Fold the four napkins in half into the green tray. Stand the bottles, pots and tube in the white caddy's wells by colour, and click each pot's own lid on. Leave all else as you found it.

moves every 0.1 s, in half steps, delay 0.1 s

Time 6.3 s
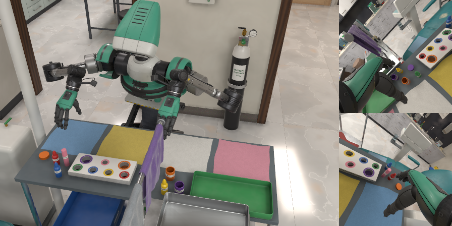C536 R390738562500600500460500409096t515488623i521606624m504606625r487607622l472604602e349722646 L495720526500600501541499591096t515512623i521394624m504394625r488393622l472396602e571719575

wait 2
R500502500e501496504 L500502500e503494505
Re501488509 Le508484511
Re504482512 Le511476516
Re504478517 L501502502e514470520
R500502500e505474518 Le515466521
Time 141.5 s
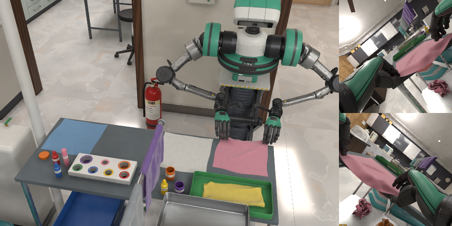C536 R572776577498579439498439421022t515530624i521567625m504568625r487565622l472567610e497734661 L620776569476579443529562573000t515458625i521446627m504449625r487453621l473451609e720728627

R501502504t501505499i500497500m500498500r500498500l500497500
R501502504t500502500i500497500m500496500r500495500l500494500
R501502504t500501501
R502500506t499500501i500497500m500495500r500494500l500494500
R502500506t500502500i500496500m500495500r500494500l500494500
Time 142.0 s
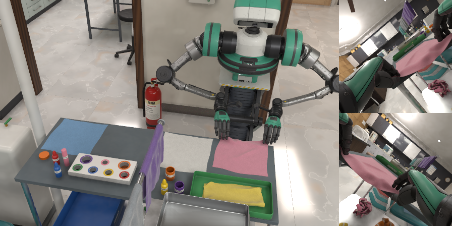C536 R572776578498579439497439421013t515534624i521562625m504562625r487559622l472561610e497735662 L620776569476579443529562573000t515458625i521446627m504449625r487453621l473451609e720728627

R501500504t500504500m500495500r500494500l500494499
R500500503i500496500m500495500r500494499l501493499
Rt500503500i500496500m500495500r500494499l501494500
Rt500504500i500496500m500495500r500495500
Rt500504500i500496500m500495500l500498500
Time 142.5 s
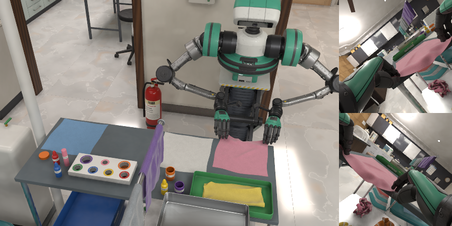C536 R572776579498579439498439421004t515537624i521557625m504555625r487551622l472552609e497734663 L620776569476579443529562573000t515458625i521446627m504449625r487453621l473451609e720728627

Rt500505500i500496500m500494500
Rt500506500i500495500m500494499
Rt500508499i500495499m500497498
Rt500505499i500495499m501496498
R500500500t501512496i500494498m501493497 L502502499
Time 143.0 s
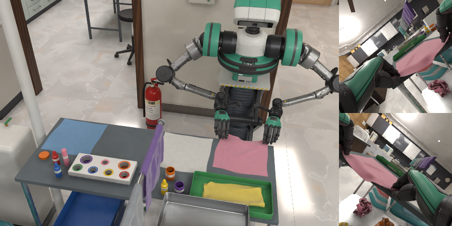C536 R572776579498579439498439421000t515538626i521552626m503552627r487547622l472549609e497734663 L620776569476579443529562573000t515458625i521446627m504449625r487453621l473451609e720728627

R500492497t501518493i499491496m501491496 L502496499
R499484496t502523491i499489496m501490496 L501486494
R499476491 L500476490
R498472487 L498470487
R496470481e495488486 L495472482
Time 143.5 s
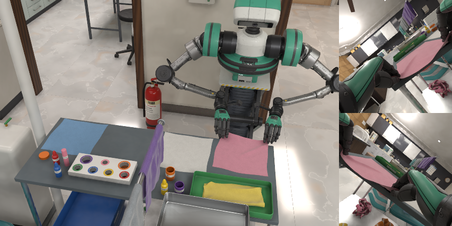C536 R572774578498579439498439421000t515541625i522551626m504550627r487547622l472549609e496734662 L621773568477579443529562573000t514457625i521448626m504449625r487453621l473451609e721727627

R494474477e494488485 L494474477
R494478477t501521492e496490488 L494478477
R495484482e497494492 L496484481
R496490488 L498488487
hold
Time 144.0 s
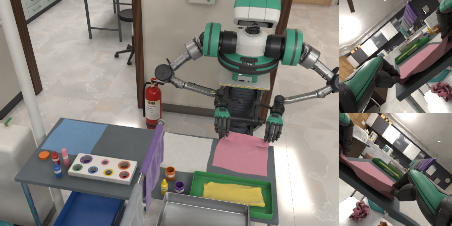C536 R571767573498579439498439421000t515541625i523551626m504549627r487547622l472549609e495731659 L619767563477579443529561573000t514457625i521448626m504449625r487453621l473451609e720726624

hold
hold
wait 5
R497492495 L497492495
R495484489 L495484489
R494478485 L494478485
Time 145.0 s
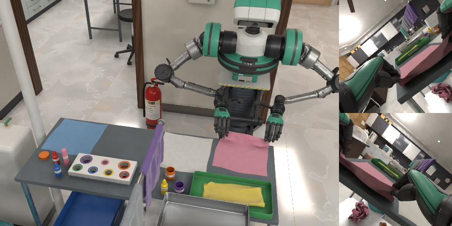C536 R570766572498579439498439421000t516541625i523551626m504549627r487547622l472549609e495731659 L619766561477579443529562573000t514457625i521448626m504449625r487453621l473451609e720726624

R493476483 L496478483
R492472481 L495474482
R492472481 L492472479502500499500e498490480
R490468478502500499500 L491470477
R488466476503500500500 L493468476502500499500
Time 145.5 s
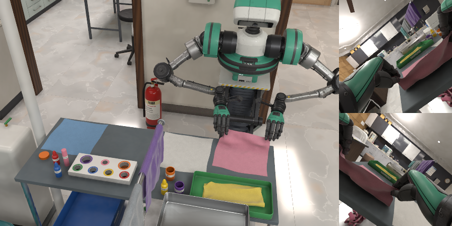C536 R568760567498579439498439421000t516541625i523551626m504549627r487547622l472549609e494729657 L617759556477579444530561574000t514457625i521448626m504449625r487453621l473451609e719724621

R490466475503500500500 L492464474
R489464474 L492462474503500500500
R488462472502500499500e492478481 L492462471
R487460470503500500500 L490460468502500499500
R485458469503500500500 L487460468503500498500
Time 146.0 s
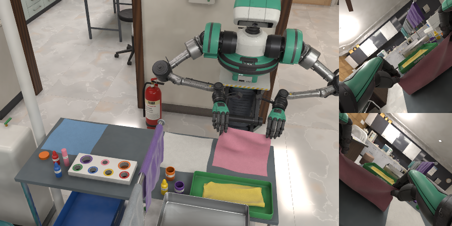C536 R565750560499581441497441419000t516541625i523551626m504549627r487547622l472549609e493725653 L615750549477580445530559575000t514457625i521448626m504449625r487453621l473451609e717723616

R485458469503500500500 L487458468
R484456467503500500500 L487456468502500499500
R484454467504500499500 L489456466503500498500
R484454467 L488454465504498499500
R485454464504500499500 L488454465504498499500
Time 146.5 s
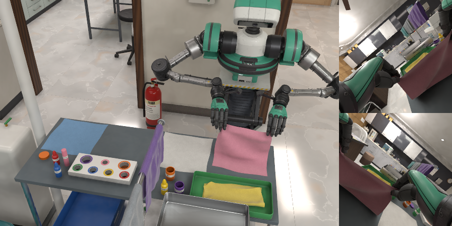C536 R562740552498582443498443418000t516541625i523551626m504549627r487547622l472549609e492719648 L612740541478582447531557576000t514457625i521448626m504449625r487453621l473451609e713722608

R485452464504500499500 L486452463503500498500e479484466
R484452463504500499500 L486452463503500498500
R482452464504500499500 L486452463506500498500
R482452464506500501500e502472474 L486454463506500498500
R482452464506500501500e503472473 L485454461505500497500
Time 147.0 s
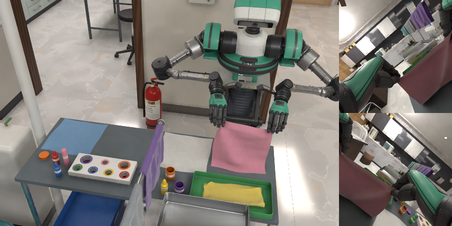C536 R557727542499585447497447415000t516541625i523551626m504549627r487547622l472549609e492714642 L608727531480585452531552579000t514457625i521448626m504449625r487453621l473451609e706719600

R484456463504500499500e506476474 L485456461503500498500
R481458462504500499500 L485458461503500498500
R481460462506500501500 L485460461503500498500
R480462461506500501500 L484460460506500498500
R480462461504502499500 L484462460
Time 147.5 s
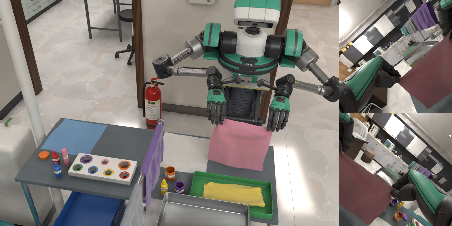C536 R553716532499588452498452412000t516541625i523551626m504549627r487547622l472549609e494708635 L603716521481587455533548581000t514457625i521448626m504449625r487453621l473451609e698715591

R480464461504502499500 L484464460503498498500
R480468461504500499500 L484468460503498498500
R478476462504500499500 L486474459503500498500
R478484462503500500500 L486484459503500498500e471480483
R481492462 L487492460
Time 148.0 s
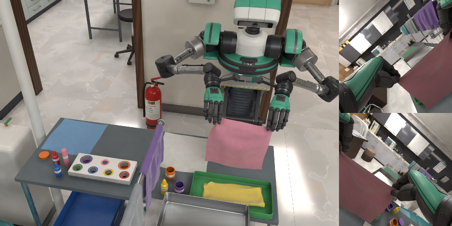C536 R549709522499590456497456410000t516542625i523551626m504549627r487547622l472549609e498704628 L599708512483590459533545583000t514457625i521448626m504449625r487453621l473451609e688710585

R482496464501502502500 L488498462
R483500465503502500500 L489502464500500500500
R484502467 L492502464502498499500
R484500467 L493500466
R485500471 L493500469
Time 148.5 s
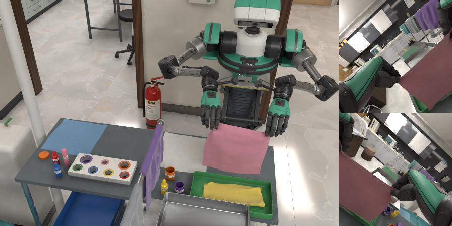C536 R545708512499591458497458409000t516542625i523551626m504549627r487547622l472549609e502702623 L595707501484591461534542584000t514457625i521448626m504449625r487453621l473451609e680707581

R486500473e509490489 L495502472
R488502476 L496502476
L501500484
R495502496 L503502493
hold
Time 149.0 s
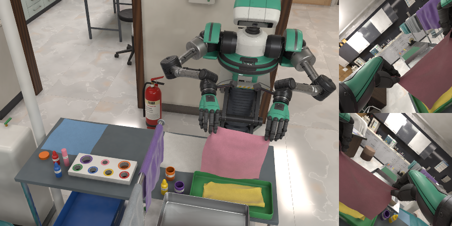C536 R543708506499591458497458409000t516542625i523551626m504549627r487547622l472549609e504700620 L593707495484591461533542584000t514457625i521448626m504449625r487453621l473451609e675705580

hold
hold
hold
hold
hold
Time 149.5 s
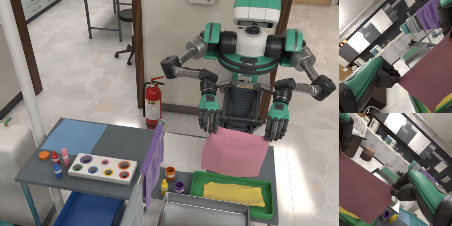C536 R542707506499590457497457410000t516542625i523551626m504549627r487547622l472549609e504700620 L593707495484591461533543584000t514457625i521448626m504449625r487453621l473451609e675705580

hold
hold
hold
hold
hold
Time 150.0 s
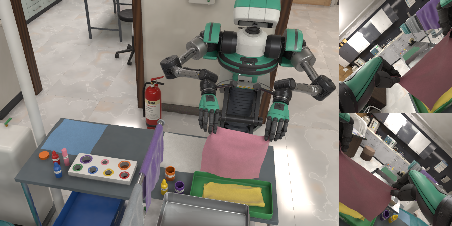C536 R542707506499590457497457410000t516542625i523551626m504549627r487547622l472549609e504700620 L593707495484591461533543584000t514457625i521448626m504449625r487453621l473451609e675705580

hold
hold
hold
R497506500 L504502495
R499510498498500501500 L504502492497500500500
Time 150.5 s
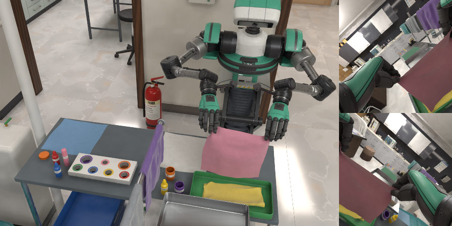C536 R542707506499590457497457410000t516542625i523551626m504549627r487547622l472549609e504700620 L593707495484591461533543584000t514457625i521448626m504449625r487453621l473451609e675705580

R499514498497500502500 L502504489496500501500
R499516498 L504506488496500501500
R500520497497502500500 L503506490
R500520497 L501508492497498500500
R500522500498500501500 L503510493
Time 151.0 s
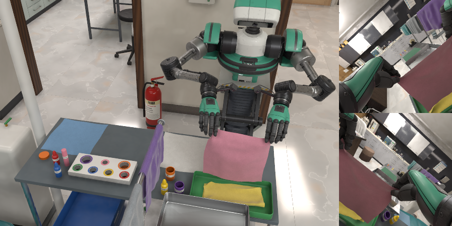C536 R543710505499590455497455411000t516542625i523551626m504549627r487547622l472549609e504702620 L593708493483589459534545583000t514457625i521448626m504449625r487453621l473451609e675706580

R500520500 L502512496
R500518500 L502512496
R500516500 L500512497
R498514501 L502512499
R498510501 L503510500
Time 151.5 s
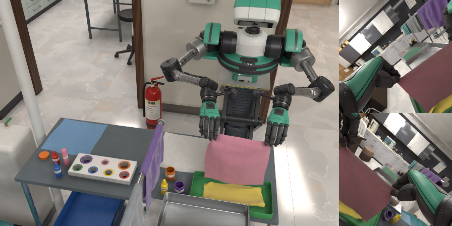C536 R543716505498589455497455411000t516542625i523551626m504549627r487547622l472549609e505705621 L593711492483589458533545583000t514457625i521448626m504449625r487453621l473451609e674707580

R498506501 L503506500
hold
hold
hold
hold
hold
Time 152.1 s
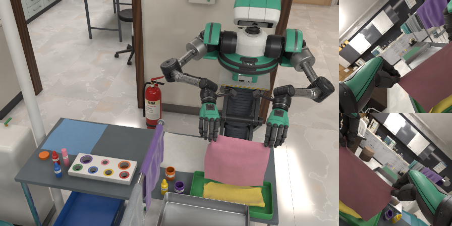C536 R543717505498589455497455411000t516542625i523551626m504549627r487547622l472549609e504705621 L593712492483589458533545583000t514457625i521448626m504449625r487453621l473451609e675708581

hold
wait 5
R500506503 L502506503499500498500
R501512504498500501500 L502512506497500500500
R501518502497500500500 L501518504
R500520500497500500500 L500518503497500502500
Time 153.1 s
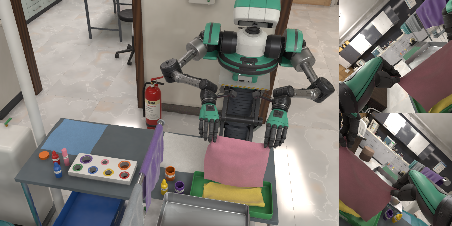C536 R543719505498589454497454411000t516542625i523551626m504549627r487547622l472549609e504706622 L593714493483589457533546582000t514457625i521448626m504449625r487453621l473451609e675709581

R498520494496500501500 L499520496
R496520488496500501500 L498520490496500501500
R495520482 L497520485
R495520479497500500500 L496522481496500501500
R497520478496500501500 L497522478
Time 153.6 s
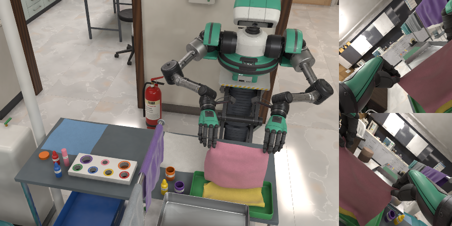C536 R542724502498588452497452412000t516542625i523551626m504549627r487547622l472549609e505709622 L592719490482587455533549581000t514457625i521448626m504449625r487453621l473451609e675711582

R495522479 L497524478497500502500e492500499
R495524479497500500500 L496522476
R494526477496500501500 L496524476496500501500
R493526476496500501500 L494526475
R494524475 L494526475497500502500
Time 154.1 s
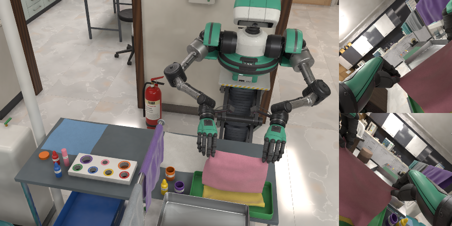C536 R541730496498586449498449414000t516542625i523551626m504549627r487547622l472549609e509711620 L591726484482586452532551580000t514457625i521448626m504449625r487453621l473451609e672712581

R493524473497500500500 L496524473497500502500
R496524473496500501500 L496526473
R494526475496500501500 L494526475496500501500
R493526476496500501500 L494526475
R493524476 L496526476
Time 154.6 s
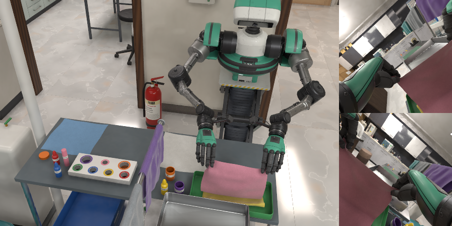C536 R540737489498585447498447415000t516542625i523551626m504549627r487547622l472549609e514713616 L590732477481585450532553578000t514457625i521448626m504449625r487453621l473451609e666713581

R493524476497502500500 L496524476497500502500
R496522476497502500500 L496524476
R497522478497500500500 L496524476497500500500
R495520479496500501500 L497520478497500500500
R493520480 L496520481
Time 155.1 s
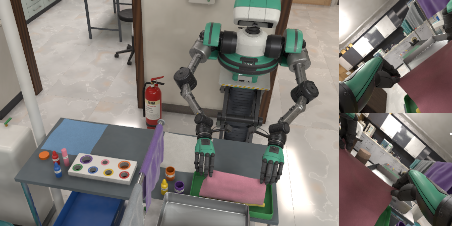C536 R539743483498584445497445416000t516541625i523551626m504549627r487547622l472549609e521714612 L588739470480583449531555577000t514457625i521448626m504449625r487453621l473451609e658713581

R495520482 L496520481497500502500
R495516482497500500500 L496518481
R496516483 L496516483
R497514485 L495516486
R498512487498500501500 L494518492500502500500
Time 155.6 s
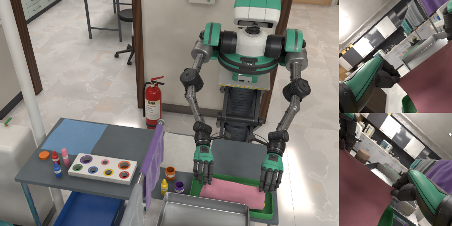C536 R537749478498583444497444418000t516541625i523551626m504549627r487547622l472549609e529713608 L587744465479582447531557576000t514457625i521448626m504449625r487453621l473451609e648710581

R498508490 L498510494497500500500e438470512
L503498493497498500500e452476509
hold
hold
hold
